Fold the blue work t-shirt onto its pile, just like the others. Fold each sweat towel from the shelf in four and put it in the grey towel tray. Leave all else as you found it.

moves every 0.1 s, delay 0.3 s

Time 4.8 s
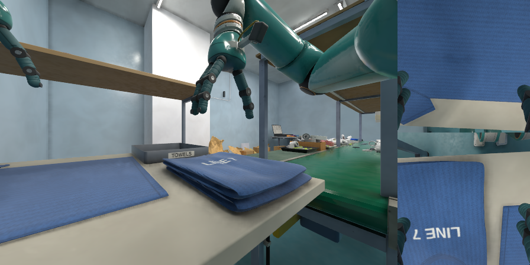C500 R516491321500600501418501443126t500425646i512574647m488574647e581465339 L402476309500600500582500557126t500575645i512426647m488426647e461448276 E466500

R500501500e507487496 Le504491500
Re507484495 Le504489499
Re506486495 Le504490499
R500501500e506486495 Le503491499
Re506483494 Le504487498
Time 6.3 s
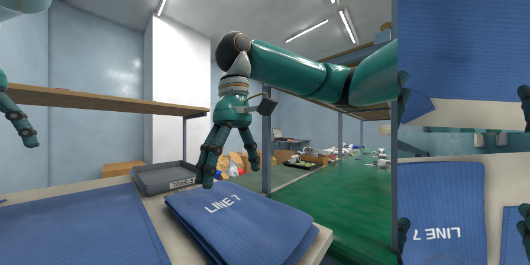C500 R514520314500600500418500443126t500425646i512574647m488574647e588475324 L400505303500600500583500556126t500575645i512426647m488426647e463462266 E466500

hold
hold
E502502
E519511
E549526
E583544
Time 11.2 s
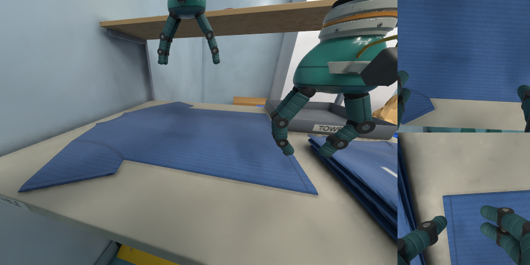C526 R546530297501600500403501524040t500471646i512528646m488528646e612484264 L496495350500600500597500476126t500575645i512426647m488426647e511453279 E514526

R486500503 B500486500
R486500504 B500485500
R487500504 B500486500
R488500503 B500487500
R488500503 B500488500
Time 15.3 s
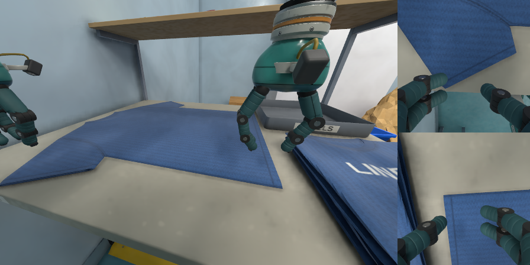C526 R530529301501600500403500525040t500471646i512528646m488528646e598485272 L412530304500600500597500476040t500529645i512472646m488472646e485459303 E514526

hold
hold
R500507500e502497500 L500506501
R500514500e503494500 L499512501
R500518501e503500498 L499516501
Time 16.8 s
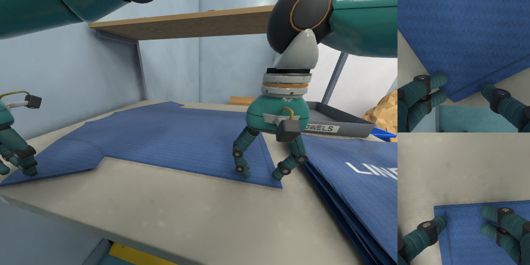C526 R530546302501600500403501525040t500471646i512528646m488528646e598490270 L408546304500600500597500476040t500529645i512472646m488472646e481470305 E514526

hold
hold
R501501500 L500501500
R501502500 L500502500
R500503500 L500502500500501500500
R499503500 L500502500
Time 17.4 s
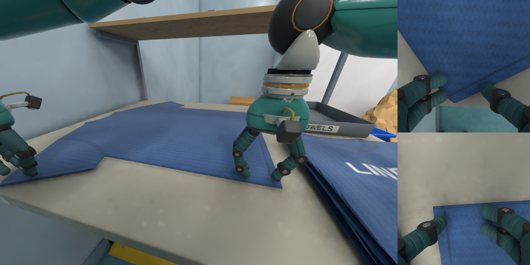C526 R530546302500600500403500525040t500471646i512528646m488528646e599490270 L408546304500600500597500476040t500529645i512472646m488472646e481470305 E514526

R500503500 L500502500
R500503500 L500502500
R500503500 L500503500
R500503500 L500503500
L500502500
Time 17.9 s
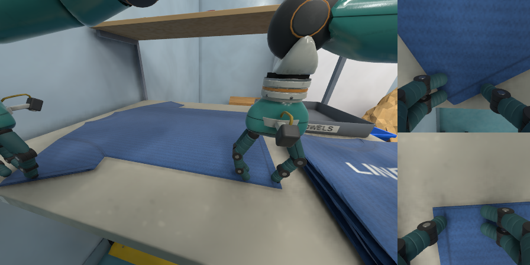C526 R530548302500600500403500525040t500471646i512528646m488528646e599491270 L408548304500600500597500475040t500529645i512472646m488472646e481471305 E514526

L500502501
Rm500500501 L500503501
L500503500
hold
Lt500500501i500499501
hold
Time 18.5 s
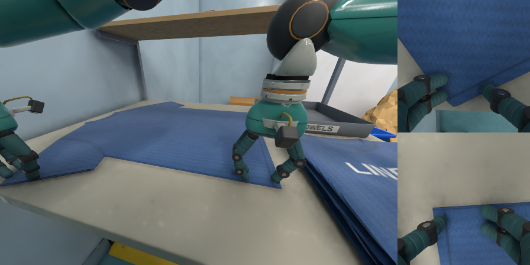C526 R530548302500600500403500525040t500471646i512528646m488528647e598491270 L408548304500600500597500475040t500529646i512472646m488472646e480472305 E514526

hold
Rt500502500i500499500m500498500 Lt500497499i500502500m500502500
R499503500t500508498i500495499m500494499 Lt500491498i500507499m500507499
R498503501t500515496i500489498m500488497 L500502500t500483495i500512497m500512497
R498502501t500522492i500483496m500482495 Lt500478492i500518495m500517495
Rt500523491i500481494m500480494 Lt500480492i500517495m500517495
R499501500t500514495i500487496m500487496 L500501500t500490497i500510498m500510498
R498501500t500504501i500495500m500494500 L500501500t500499502i500503501m500503501
R498502501t500496504i500501502m500500502 L500502500t500504504i500499502m500499502
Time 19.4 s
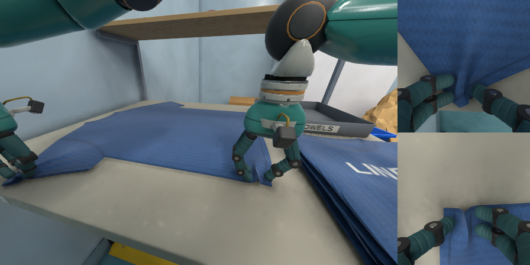C526 R529548302500600500403500525009t500489640i512515644m488514643e598491270 L408549304500600500597500475007t500510640i512486643m488486643e480472305 E514526

R498503501t500495504i500502502m500501502 L500503500t500504504i500498502
R498503500t500492504i500505503m500505502 L500503500t500507504i500495503m500495503
R498503500t500490505i500507504m500508504 Lt500509504i500493503m500493503
R497503500t500490504i500507503m500509504 Lt500510504i500492503m500493503
Rt500494503i500505502m500505503 Lt500505503i500496502m500496502
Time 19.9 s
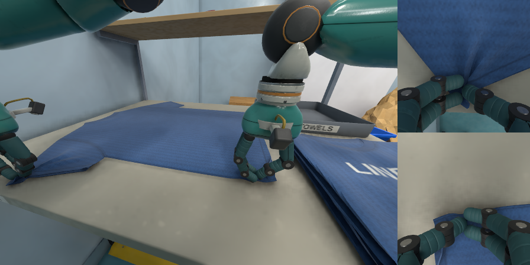C526 R528549302500600500403500525000t500494641i512509643m488507643e597492270 L408549304500600500597500475000t500507641i512492643m488492643e480472305 E514526

R498504501t500499501i500501501m500501501 Lt500500501i500500501m500500501
R498504501t500505499i500496499m500497500 L500503500t500493498i500505499m500505499
R498503501t500512495i500491496m500492497 L500503500t500486494i500511496m500511496
R498502500t500519490i500485493m500487494 L500502500t500479488i500517492m500517492
R498502500t500517491i500486494m500487494 Lt500484491i500514494m500514494
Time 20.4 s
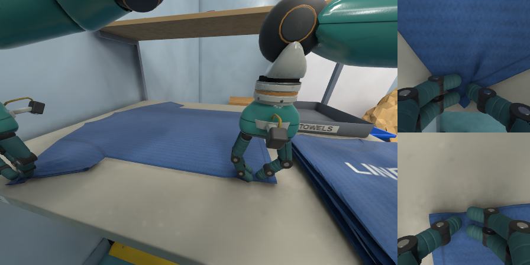C526 R527549303500600500403500525002t500490643i512510645m488508644e596492271 L408549304500600500597500475003t500509643i512490644m488489645e480472305 E514526

R498501500t500515492i500487495m500487495 L501501500t500487492i500513494m500514494
R498501501t500515492i500487495m500488495 Lt500488494i500512495
R499502501t500515491i500487494m500487494 L500502500m500511495
Rt500516490i500486493 L500503500t500487493i500513494m500512494
Ri500486493m500487494 Lt500487492
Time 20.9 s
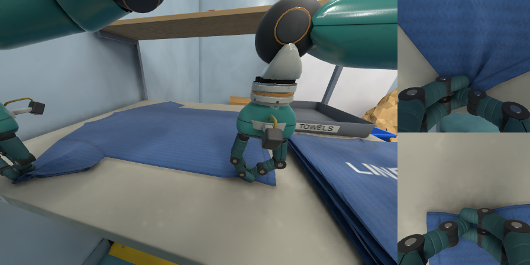C526 R526549303500600500403500525000t500500639i512503642m488502642e595492272 L408549304500600500597500475000t500498637i512498642m488499642e480472305 E514526

R500503500 L500503499i500513494m500513494
Lt500487492
Li500513494
Rm500487494 Lt500486491i500514493
L501503500
hold
Rt500516490
hold
R500501500 L501500499m500513493
R500498500i500486493 L502494499500500499500
R501495500499500499500m500486493 L502486501t500485491
R501491501 L501479502
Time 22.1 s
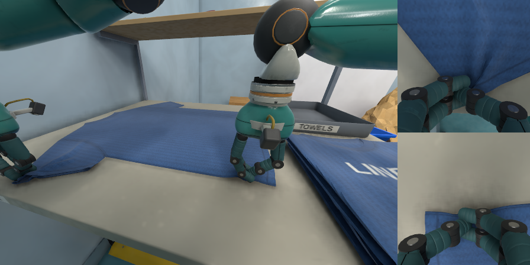C526 R526549303500600500403500525000t500501640i512502643m488501642e595492272 L408549304500600500597500475000t500497639i512499642m488499642e480472305 E514526

R500489502t500517489i500485492m500485492 L501477503m500514493
R500491502 L501482504t500485490i500515492
L501491503
Lm500515492
hold
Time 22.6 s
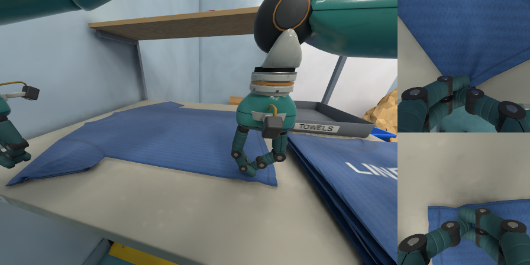C526 R526545303501600500403501525000t500501640i512502643m488501643e595490273 L409540305500600500597500475000t500497639i512499643m488499643e482466305 E514526

R500500500t500513492i500486493m500486493 L500500500t500487492i500513494m500512494
Rt500504499i500498500m500498500 Lt500493496i500508497m500507497
Rt500475510i500523508m500523508 Lt500499499i500503499m500503499
Rt500442510i500549509m500549509 Lt500504502i500499501m500498501
Rt500431504i500568501m500569501 Lt500508503i500496502m500495502
Rt500449496m500552496 Li500496502m500495502
Lt500507503
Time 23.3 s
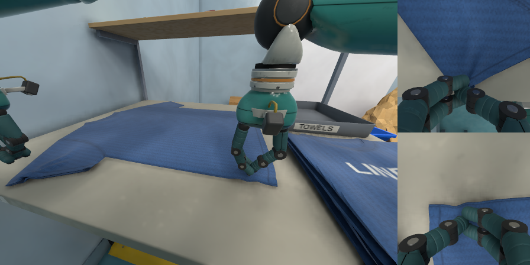C526 R526545303501600499403501525053t500464652i512534653m488533653e595490273 L409539305500600500597500475000t500499641i512497645m488498645e482465305 E514526

Rt500489496i500511496m500510496
Rt500494498i500504498 Li500496501
Rt500503499i500496499m500496499 Lt500507502
Rt500512500i500488500m500489500 Lm500495502
Ri500489500m500489500
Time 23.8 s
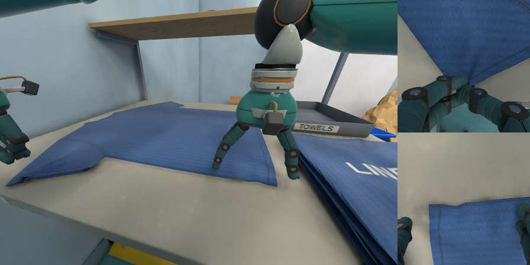C526 R526545303501600499403501525126t500425646i512574647m488573647e595490273 L409539305500600500597500475000t500500641i512496645m488497645e482465305 E514526

R499500500t500510499i500489499m500490499
Rt500507499i500489499m500490499 Lt500496499i500504499m500504499
Rt500506500i500489500m500490500 Lt500484492i500513494m500513493
Rt500506500i500495500m500495500 Lt500504503i500501501m500501501
Rt500506500i500495500m500495500 Lt500505504
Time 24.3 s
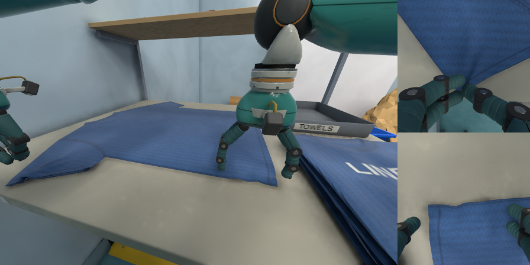C526 R526545303501600499403501525097t500441646i512555646m488556647e594490273 L409539305500600500597500475000t500504642i512495646m488494646e482465305 E514526

Rt500508500m500495500
Rt500501500i500495500 Lt500503501m500501500
Rt500512500i500486500m500487500 Lt500490494i500510495m500511494
Rt500502500i500499500m500499500 Lt500479487i500519490m500519489
Rt500508500i500495500m500494500 Lt500475483i500522487m500522487
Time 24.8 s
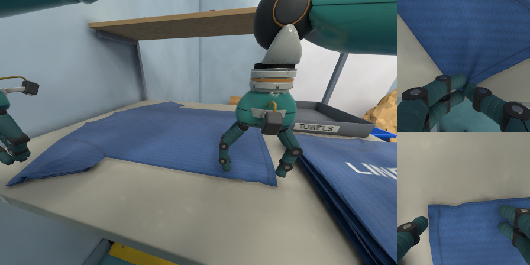C526 R526545303501600499403501525083t500449646i512549646m488549647e594490273 L409539305500600500597500475000t500508645i512495647m488494647e482466305 E514526

Rt500497500i500506500m500505500 Lt500484490i500515492m500514492
Lt500492495i500508496m500508496
Lt500498499i500503499m500503499
R499501501 Lt500504501i500498501m500498501
R498501501 Lt500506502i500496502m500497502
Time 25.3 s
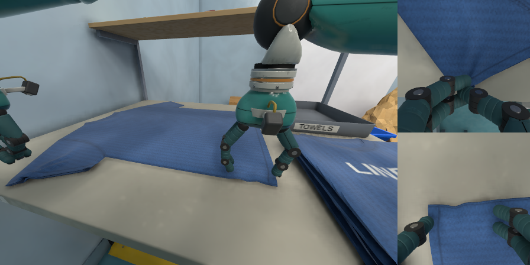C526 R526545303501600499403501525076t500453646i512546647m488546647e594490273 L409539305500600500597500475000t500502641i512500644m488500644e482466305 E514526

Li500497501m500497501
R499500501
R498500501
R498501501
R499501501 Lt500489495i500509496m500509496
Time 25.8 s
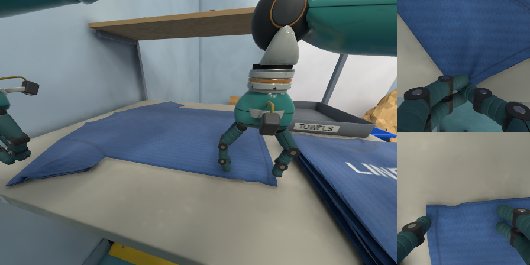C526 R525545304501600499403501525079t500451646i512547647m488547647e594490273 L409539305500600500597500475000t500507643i512497646m488497646e482465305 E514526

R499500501 Lt500479488i500517491m500517491
R498500501 Lt500476485i500520488m500520488
R498500501 Lt500484490i500514492m500514492
R498501501 Lt500492496i500507496m500508496
Lt500498499i500502499m500502499
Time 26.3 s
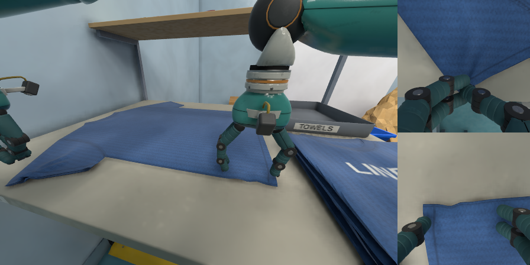C526 R524545304501600499403501525079t500451646i512547647m488547647e593490274 L409539305500600500597500475000t500502641i512500644m488500644e482465305 E514526

R498500501 Lt500504501i500498501m500498501
R498500501 Lt500506502i500497502m500497502
Li500497501m500497501
R499501500501500501500
hold
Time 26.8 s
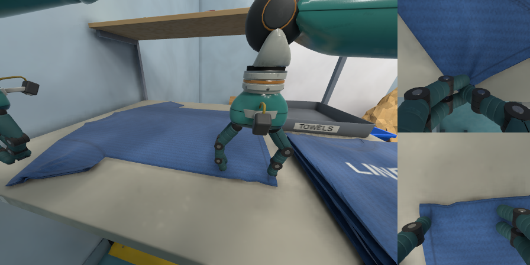C526 R523545305501600499403501525079t500451646i512547647m488547647e592490274 L409539305500600500597500475000t500506642i512498646m488498646e482466305 E514526

R500500500500500500500 Lt500495498i500504498m500505498
Lt500484492i500513493m500514493
Lt500475485i500521488m500521488
Lt500480488i500517491m500516491
Lt500488493i500511494m500510494
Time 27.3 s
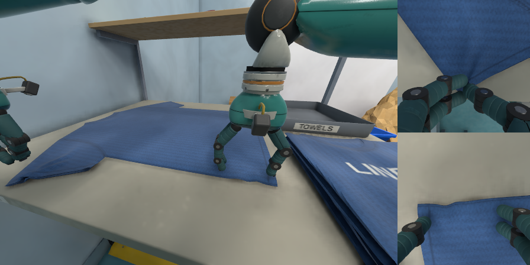C526 R523545305500600500403500525079t500451646i512547647m488547647e592490274 L409539305500600500597500475000t500504641i512499645m488499645e482466305 E514526

R500501500 Lt500496498i500505498m500505498
R500503500 Lt500501500i500500501m500500501
R500504500 Lt500506502i500496502m500496502
R500504500
R500503500 Lt500504502
R500503500
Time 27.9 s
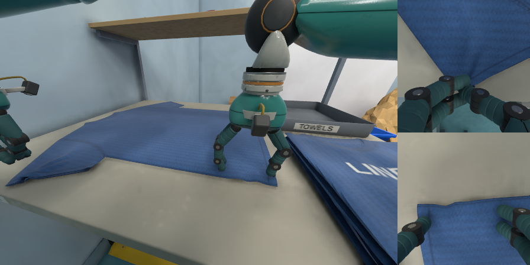C526 R523546305500600500403500525079t500451646i512547647m488547647e592491274 L409539305500600500597500475000t500504641i512499646m488499646e482466305 E514526

R500503500
R500504500 Lt500489495i500509496m500509496
R500504500 Lt500479487i500517490m500517490
R500504500m500501500 Lt500476485i500520488m500520488
Rt500500499i500501500 Lt500484490i500513492m500513492
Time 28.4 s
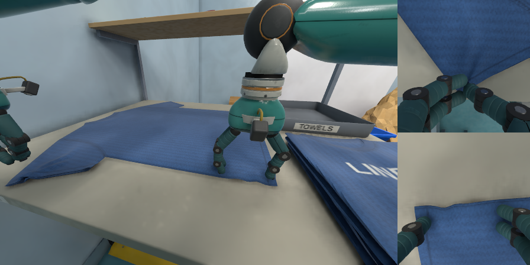C526 R523548305500600500403500525079t500451646i512547647m488547647e592492274 L409539305500600500597500475000t500508643i512496646m488496646e482465305 E514526

Lt500493496i500507496m500507496
Lt500499499i500502499m500502499
R501503500m500502500 Lt500505502i500498501m500498501
Ri500502500 Lt500506503i500496502m500496502
Rm500502500 Lt500505502
Lm500498501
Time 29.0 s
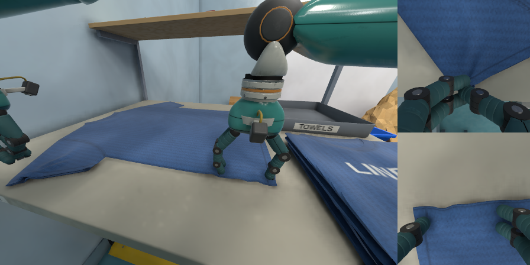C526 R523548305499600500403499525079t500450645i512547646m488547646e592492273 L409539305500600500597500475000t500503641i512499645m488499645e482466305 E514526

Rt500501501
Rt500502501i500499501m500499501 Lt500489495i500509496m500509496
R500503500t500505500i500496500m500496500 Lt500479488i500518490m500517490
R499503500t500509500i500493500m500493500 Lt500476485i500520488m500520488
Rt500511500i500491500m500491500 Lt500485491i500513493m500513493
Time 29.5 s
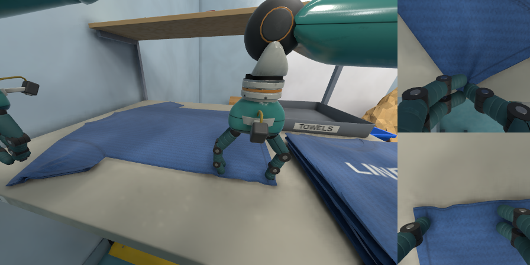C526 R523548305500600500403499525079t500451646i512548647m488547646e592492273 L409539305500600500597500475000t500505642i512498645m488498645e482466305 E514526

Rt500512499i500490500m500490500 Lt500493496i500507496m500507496
Rt500511499i500490500m500490500 Lt500499500i500502500m500502500
Rt500507500i500493500 Lt500505503i500497502m500497502
R501503500t500501500i500498500m500497500 Lt500507503i500496502m500496502
Rt500494501i500503500m500503500 Lt500506502
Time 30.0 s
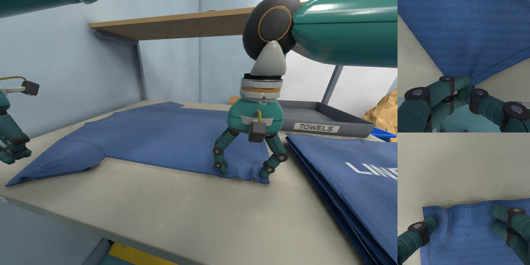C526 R523548305500600500403500525057t500464645i512538646m488539646e592492274 L409539305500600500597500475000t500502641i512499645m488499645e482466305 E514526

Rt500491500i500506500m500506500
Rt500490501
Rt500492501i500506501m500506501 Lt500490495i500509496m500509496
R500503499t500494501i500505501m500505501 Lt500479488i500517490m500517490
Ri500504500 Lt500476485i500520488m500520488
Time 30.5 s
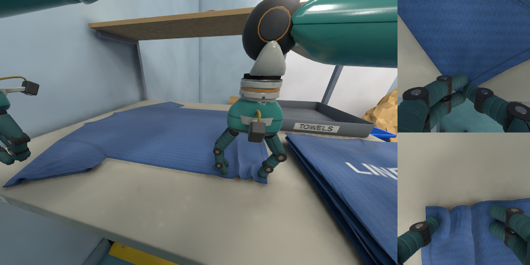C526 R523548305500600500403500525063t500459645i512540646m488540646e591492274 L409539305500600500597500475000t500509643i512496646m488496646e482466305 E514526

Rt500499500i500501500m500501500 Lt500485491i500513493m500513493
R500503500t500507500i500495500m500495500 Lt500493497i500507497m500507497
Rt500515498i500488499m500489499 Lt500499500i500502500m500502500
Rt500522496i500483498m500484498 Lt500505502i500497501m500497501
Rt500519496i500484498m500484498 Lt500507503i500496502m500496502
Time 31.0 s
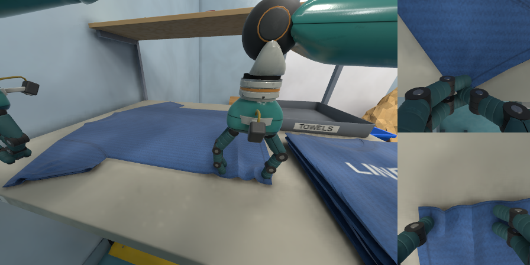C526 R522548305500600500403500525069t500456646i512542647m488542646e591492274 L409539305500600500597500475000t500501640i512500644m488500644e482466305 E514526

R501503500t500511498i500489499m500488499 Lt500506502
R500503500t500503501
Ri500497501m500496501
R501503499t500499502 Lt500490495i500509495m500509495
Rt500498501m500499501 Lt500479488i500517490m500517490
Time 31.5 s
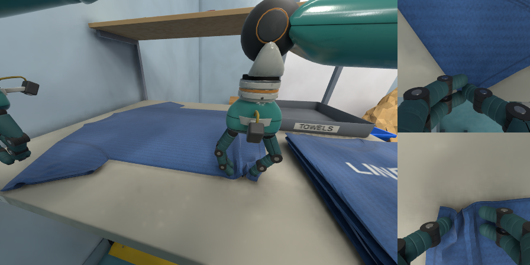C526 R522548305500600500403500525029t500478643i512524645m488525645e591492274 L409539305500600500597500475000t500508643i512496647m488496647e482465305 E514526

R502504499t500498501 Lt500476485i500520488m500520488
Rt500494501i500503501m500503501 Lt500485491i500513493m500513493
R501504499t500489502i500509501m500509501 Lt500493497i500507497m500507497
Rt500486502i500513501m500513501 Lt500499500i500501500m500502500
R501504499t500487501i500513501m500513501 Lt500505503i500497502m500497502
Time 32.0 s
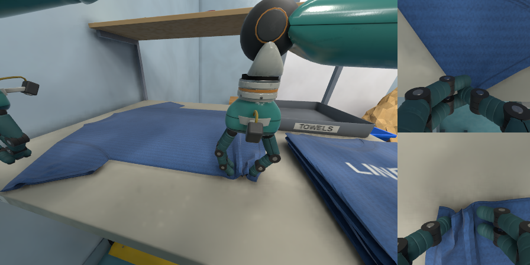C526 R522548305500600501403499525030t500476644i512523646m488524646e591492274 L409539305500600500597500475000t500501640i512501644m488501644e482466305 E514526

R501504499t500488501i500511501m500511501 Lt500507503i500496502m500496502
R501503499t500491500i500509500m500509500 Lt500506502
Rt500493500i500508500 Li500497501m500497501
Rt500498500i500502500m500502500
R500503500t500509500i500493500m500493500 Lt500495498i500504498m500504498
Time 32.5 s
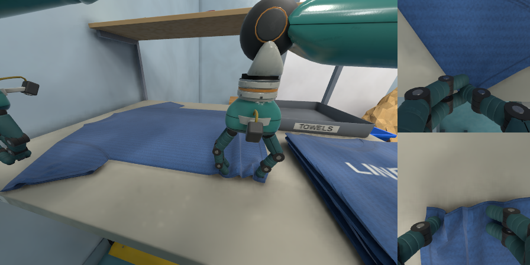C526 R522548305500600500403500525058t500461645i512537646m488537646e591492274 L409539305500600500597500475000t500506642i512497646m488497646e482466305 E514526

Rt500520497i500484498m500485498 Lt500484492i500514493m500514493
Rt500529493i500477496m500478496 Lt500475485i500521487m500521487
Rt500526492i500479495m500479495 Lt500481488i500517490m500517490
R500503500t500513497i500487498m500487498 Lt500489494i500510495m500510495
Rt500501502i500495501m500494501 Lt500496498i500504498m500504498
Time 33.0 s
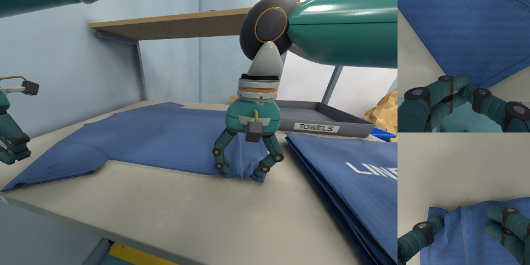C526 R522548305500600500403500525032t500477643i512526644m488526644e591492274 L409539305500600500597500475000t500502640i512500645m488500645e482466305 E514526

R499502499t500496504i500499502m500499502 Lt500502501i500499500m500499500
R500503499t500495503i500501502m500500502 Lt500507503i500496502m500496502
Rt500496503m500501502
Ri500502502m500502502
Rt500493502i500506502m500506502
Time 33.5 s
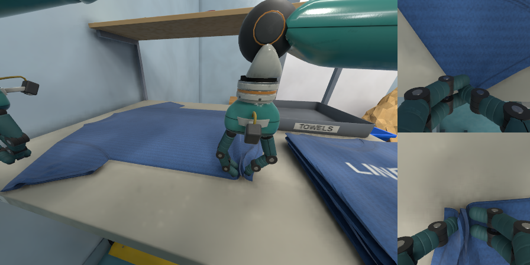C526 R521549305500600500403500525011t500486642i512514644m488514643e590492274 L409539305500600500597500475000t500504641i512498645m488498645e482465305 E514526

R500504499t500486503i500512502m500513502 Lt500495498i500504498m500504498
R500503499t500483503i500516502m500516502 Lt500484492i500513493m500513493
Rt500484502i500515502m500515502 Lt500475484i500521487m500521487
Rt500487502i500513502m500513502 Lt500480488i500517490m500517490
R501504500t500489501i500510501m500510501 Lt500489493i500510494m500510494
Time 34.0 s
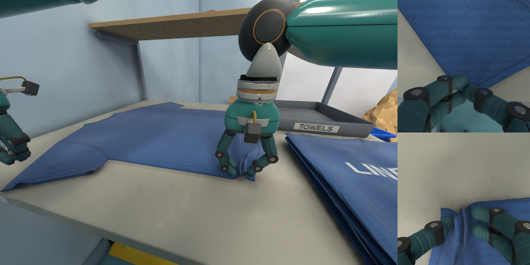C526 R521548305500600500403500525028t500477644i512522645m488522645e590492274 L409539305500600500597500475000t500505642i512498645m488498645e482466305 E514526

R501503500t500492501i500509501m500509501 Lt500496498i500504498m500504498
Rt500497501i500503501m500503501 Lt500502501i500500501m500500501
Rt500508499i500494500m500494500 Lt500507503i500496502m500496502
R499503500t500520496i500485498m500485498
Rt500529490i500477494m500478494
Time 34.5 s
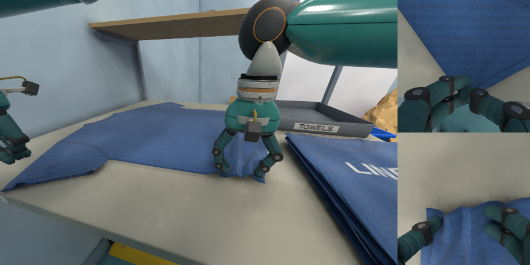C526 R522548306500600500403500525051t500465645i512533646m488533646e590492274 L409539305500600500597500475000t500503641i512499645m488499645e482466305 E514526

Rt500525491i500479494m500479494
Rt500512497i500488497m500488497 Lt500496498i500504498m500504498
R500501499t500499503i500497501m500497501 Lt500484491i500513493m500513493
R500502499t500496504i500499502m500500502 Lt500475484i500521488m500521488
R500503500t500495504i500500502m500501502 Lt500480488i500516491m500516491
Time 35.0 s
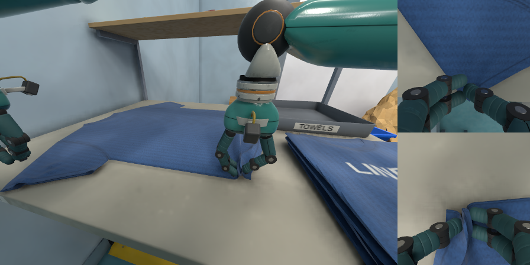C526 R521549305500600500403500525004t500491638i512513642m488513642e590492274 L409539305500600500597500475000t500508643i512496646m488496646e482465305 E514526

R500504500t500496503i500501502 Lt500489494i500510495m500510495
Rt500497502m500502502 Lt500496498i500504498m500504498
Rt500496502i500502502 Lt500502501i500499501m500499501
R501503499i500503502m500503502 Lt500507503i500496502m500496502
R500503499t500494502i500506502m500506502 Li500496502m500496502
Rt500490502i500510502m500510502 Li500497501m500497501
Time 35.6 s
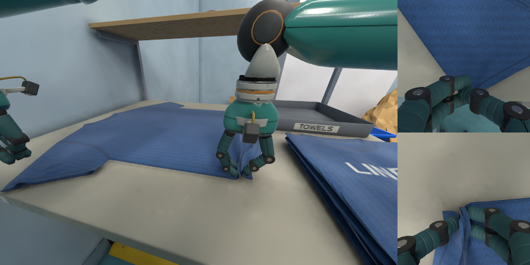C526 R521549306500600500403500525008t500487643i512512645m488512644e590492274 L409539305500600500597500475000t500503641i512499645m488499645e482466305 E514526

Rt500488502i500512502m500512502 Lt500503501
R500503500t500489502i500512502m500511502 Lt500495498i500504498m500504498
Rt500490501i500511501m500510501 Lt500483491i500513493m500514493
Rt500492501i500510501m500509501 Lt500475485i500521488m500521488
R500503500t500494501 Lt500480488i500517490m500517490
